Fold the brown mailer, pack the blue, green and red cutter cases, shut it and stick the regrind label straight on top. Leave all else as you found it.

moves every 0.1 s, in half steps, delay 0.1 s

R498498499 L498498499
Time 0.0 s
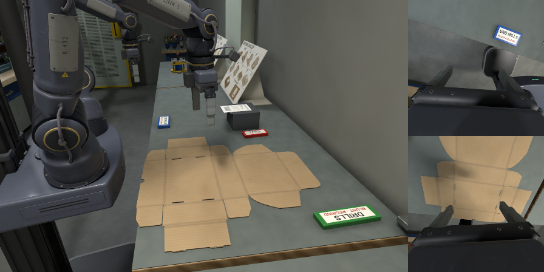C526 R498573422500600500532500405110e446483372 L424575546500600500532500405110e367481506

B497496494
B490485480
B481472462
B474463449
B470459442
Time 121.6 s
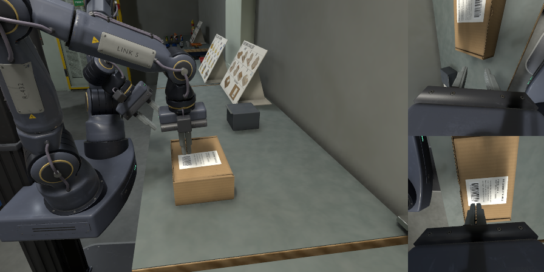C526 R487590404503599513599495515007e421501369 L465587447566574510426567489040e413499504

R501462416508500488526
R500462418508500488500
R500472436505500491500
R499486470
hold
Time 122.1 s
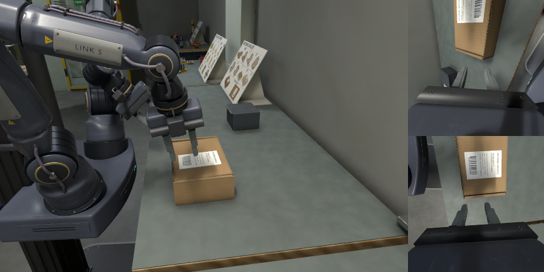C526 R487582385511597520598486514041e407503361 L465587447566574510426567489040e413499504

L499500502
hold
hold
hold
hold
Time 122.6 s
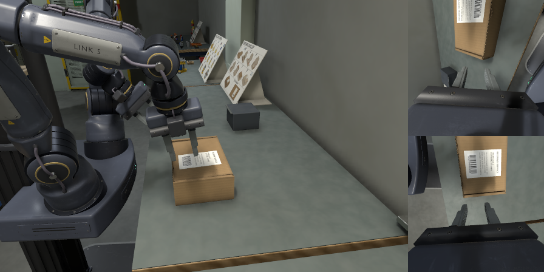C526 R488582385511598519598486514041e407503361 L465587447566574510426567489040e413499504

hold
hold
hold
hold
hold
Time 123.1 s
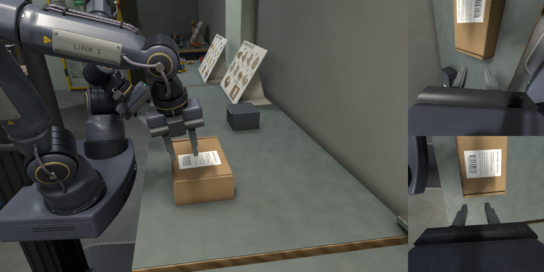C526 R488582385511598519598486514041e407503361 L465587447566574510426567489040e413499504

done
